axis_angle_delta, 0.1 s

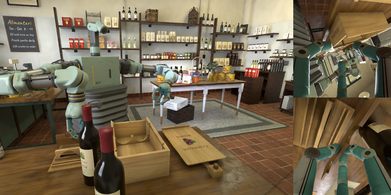R 431 -310 960, 4 -3 -100, 82 -57 5, 2, tips 0 -13 146, 6 5 145, -5 5 145. L 406 198 992, 13 -81 -57, 98 21 -7, 49, tips 0 33 146, 28 -16 146, -28 -17 146. Base. Camera 1023 -528 1282, -68 69 -27, 71 70 0

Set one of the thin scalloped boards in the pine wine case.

right position: 3.3 4.1 3.8; rotation: -0.54 -0.71 -0.46 4.3; gripper: 0.0; thumb: 0.0 1.6 -0.8; index: -1.5 -1.0 -1.0; middle: 1.5 -1.1 -1.1
left position: 0.0 0.0 0.0; gripper: 5.0; thumb: 0.0 0.0 0.0; index: 0.0 -0.1 0.0; middle: 0.0 0.0 0.0
base: 0.0 0.0 0.0
